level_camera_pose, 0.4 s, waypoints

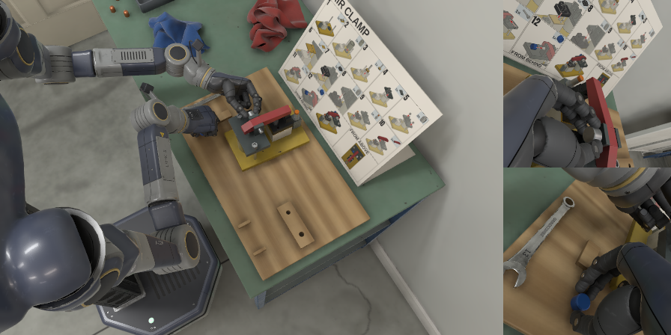R -156 1021 520, 0 100 0, 86 0 52, 19, tips 15 28 124, 24 63 125, 7 61 125, -10 40 66, -21 39 60. L -21 917 518, 42 9 -90, -87 -25 -43, 11, tips 15 -32 124, 24 -57 125, 5 -59 125, -10 -43 56, -22 -42 51. Base. Camera 1049, -2 93 37, 100 2 0
R461755380500600500586500552019t500500500i500500500m500500500r500500500l500500500 L495729379542509410413475457011t500500500i500500500m500500500r500500500l500500500 B500500500

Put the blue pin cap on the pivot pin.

R461755380500600500586500552000i500492500m500497501l500500499 L495729379542509410413475457000t502481494i498510496m500510496
